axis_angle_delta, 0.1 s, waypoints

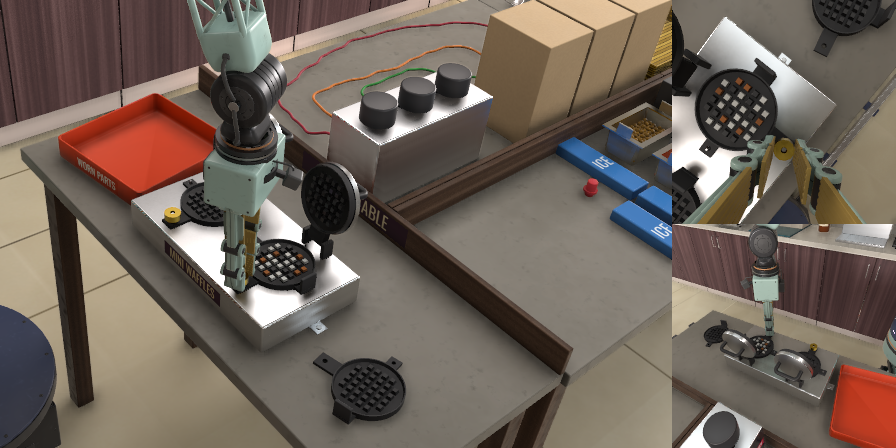R 657 210 39, 0 0 -100, 31 -95 0, 28. Base. Camera 1351 -632 1045, -41 66 -63, 80 60 10

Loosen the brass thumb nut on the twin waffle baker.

position: 0.0 0.0 0.1; rotation: 0.00 0.00 1.00 28.8; gripper: 0.0
base: 0.0 0.0 0.0
